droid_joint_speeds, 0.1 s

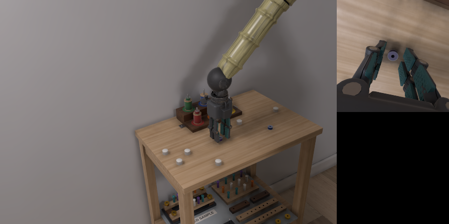R joints 123 1 36 101 -50 -40 77, 692 77 29, 0 0 -100, -23 -97 0, 36. Torso joints 623. Base. Camera -37 897 776, 68 -54 -50, -66 -75 -8

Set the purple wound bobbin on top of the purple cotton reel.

[-0.03, -0.01, -0.02, -0.02, -0.01, 0.02, 0.00, 0.68, 0.000, 0.000, 0.000, 0.00]
